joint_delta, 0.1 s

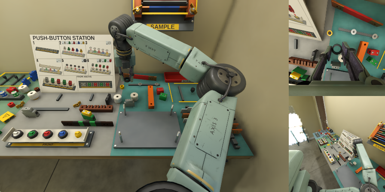R joints 15 103 -75 94 -84 96 48, 691 313 112, 17 12 -98, 55 -83 0, 30. Torso joints 570. Base. Camera 233 31 484, 67 27 -69, 38 -93 0

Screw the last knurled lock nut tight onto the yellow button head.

R506502537573537506437490 B500500500
